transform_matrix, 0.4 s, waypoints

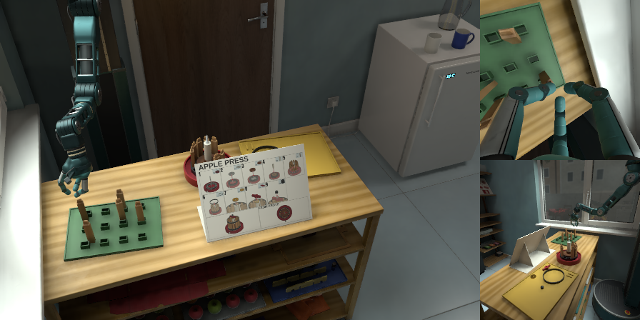R 577 -199 166, -3 -34 -94, -84 -51 21, 17, tips 0 -17 152, 14 8 152, -15 9 152. Base. Camera 1909 -59 1344, -71 26 -65, 35 94 -1
matrix: 0.548 -0.836 -0.033 0.577 -0.792 -0.506 -0.342 -0.199 0.270 0.214 -0.939 0.166; gripper: 0.017; thumb: 0.000 -0.017 0.152; index: 0.014 0.008 0.152; middle: -0.015 0.009 0.152
base: 0.000 0.000 0.000

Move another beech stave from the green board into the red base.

matrix: 0.551 -0.833 -0.040 0.581 -0.791 -0.506 -0.343 -0.199 0.266 0.221 -0.938 0.120; middle: -0.015 0.008 0.152
